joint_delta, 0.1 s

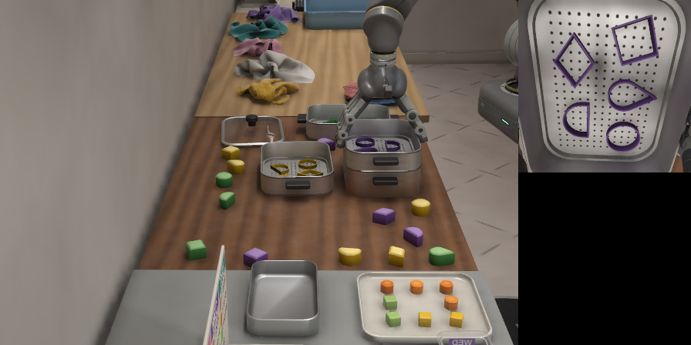R joints -8 10 -17 137 -4 39 -12, 409 -50 113, 0 0 -100, 98 -21 0, 152, tips 0 -98 173, 30 94 176, 0 94 176, -30 94 176. Torso joints 716. Base. Camera 972 1703 788, -14 -91 -39, -99 16 -2

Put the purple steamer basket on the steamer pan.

R501502500499501501498500t500498499i500502499m500502499r500502499
